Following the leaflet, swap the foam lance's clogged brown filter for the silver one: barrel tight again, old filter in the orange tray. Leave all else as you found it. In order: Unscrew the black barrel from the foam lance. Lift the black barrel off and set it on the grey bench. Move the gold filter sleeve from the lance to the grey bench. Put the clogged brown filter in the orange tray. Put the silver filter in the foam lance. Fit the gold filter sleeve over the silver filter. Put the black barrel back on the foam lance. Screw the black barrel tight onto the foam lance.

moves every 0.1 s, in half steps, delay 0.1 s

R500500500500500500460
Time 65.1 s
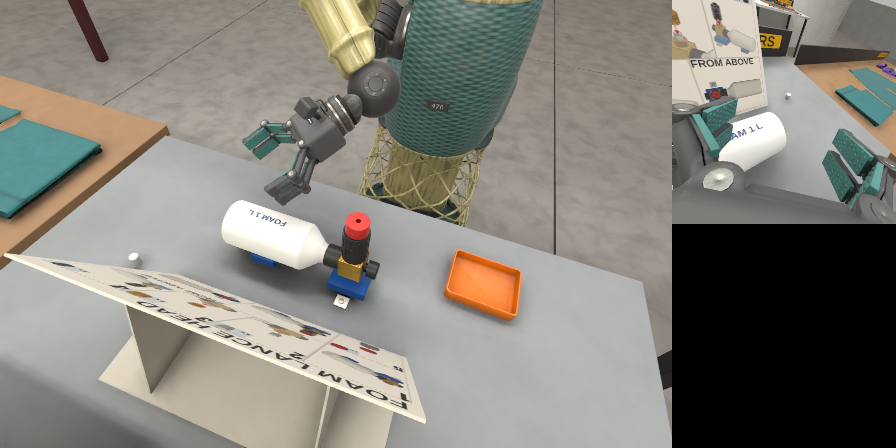C549 R472602366420549464458498591112e460503464

R504492499502502496460
R509480495504508489460
R520472489508514481469
R532470479508518475500
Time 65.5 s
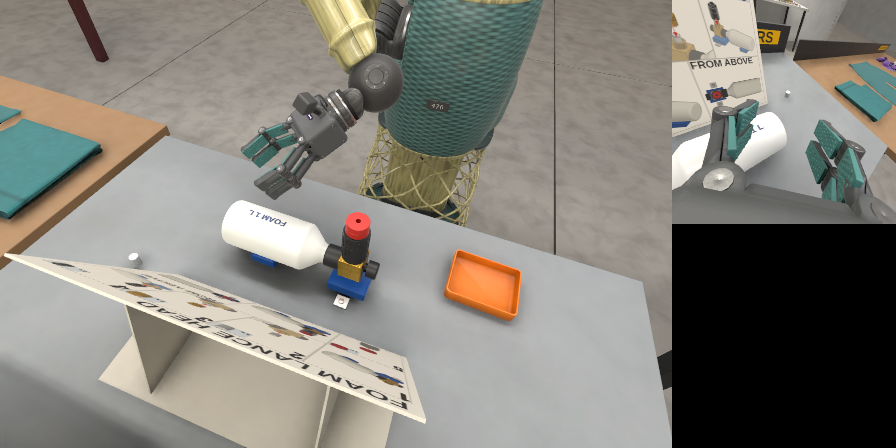C549 R474599365423556470463498593070e460502465

R540472473509520472500
R544476469509520470500
R546482471509520470500
R547484469506520469500
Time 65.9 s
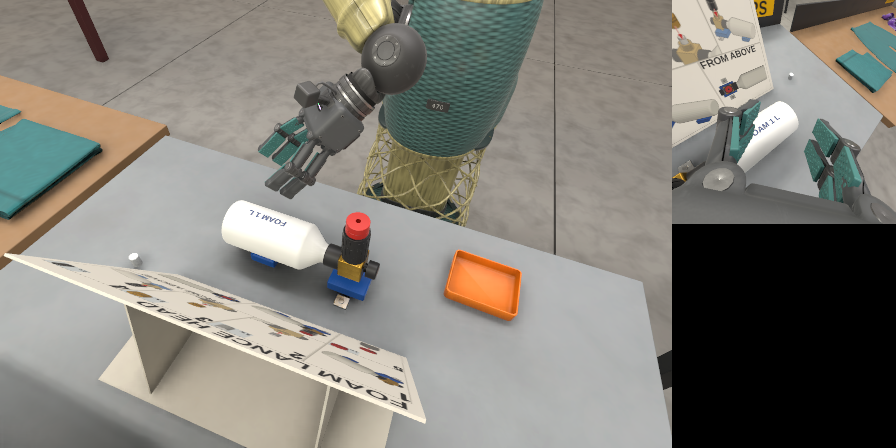C549 R484593358435575487479498598070e462504460

R549486468503522469500
R549486468503522469500
R546486468503520469500
R546488468500520469500
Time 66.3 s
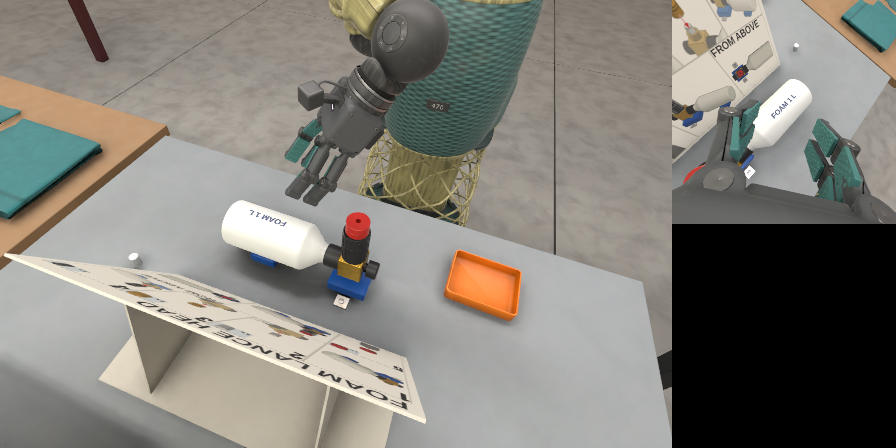C549 R494591352451587497493499600070e463507453

R547488469500520469500
R549488468500520469500
R550488467498520468500
R548490467495520468500
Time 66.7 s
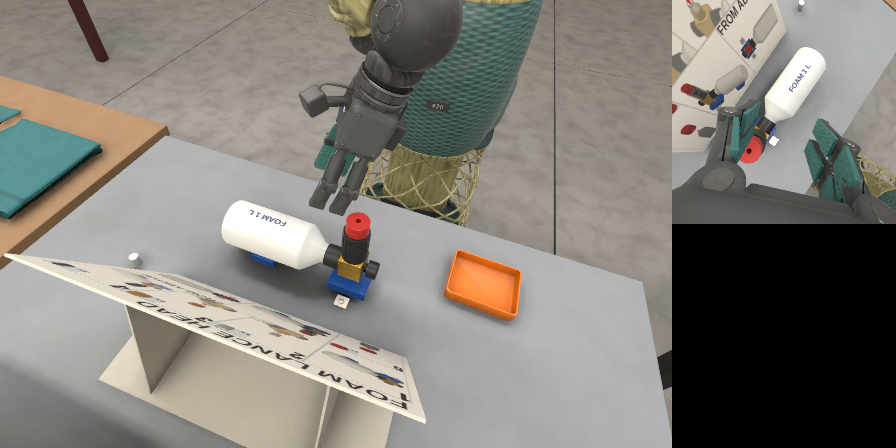C549 R504588345472596503508499600070e464512447

R546492468493518469500
R546496468493518469500e486528480
R541502472494518474500e486528483
R530510480495514478500
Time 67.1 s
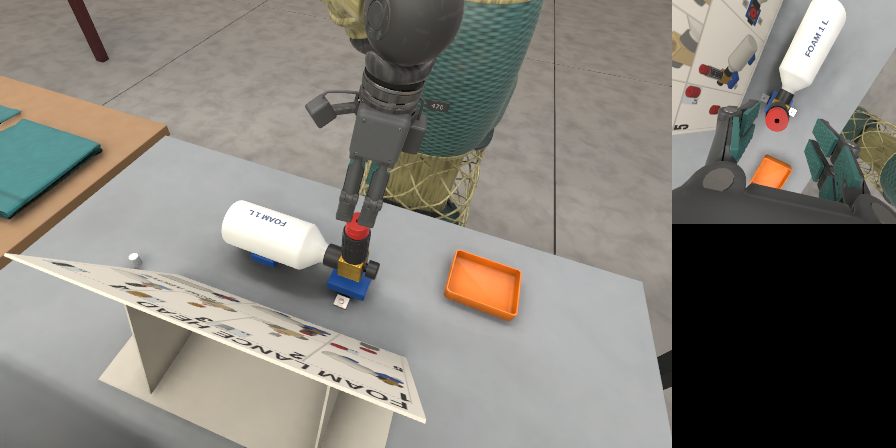C549 R514587338494600502522500598070e462517443

R520514489496508485500
R507514497
R502512499
hold
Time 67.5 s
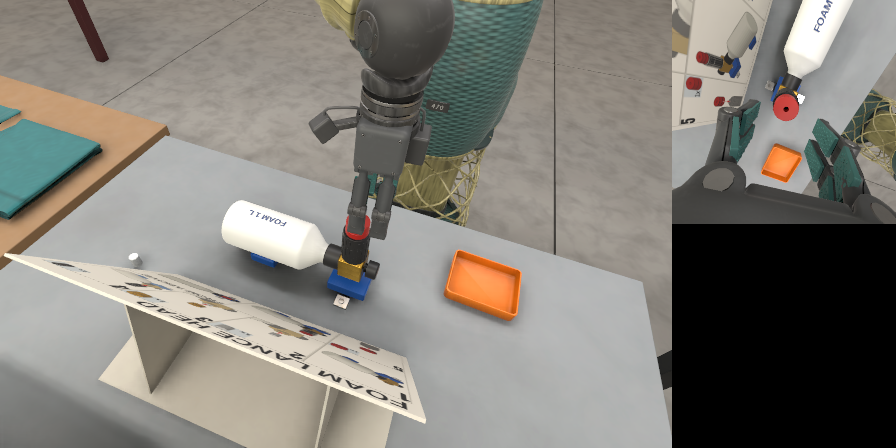C549 R516590337500600500526500597070e460519442

hold
hold
hold
R484520503
R469544507
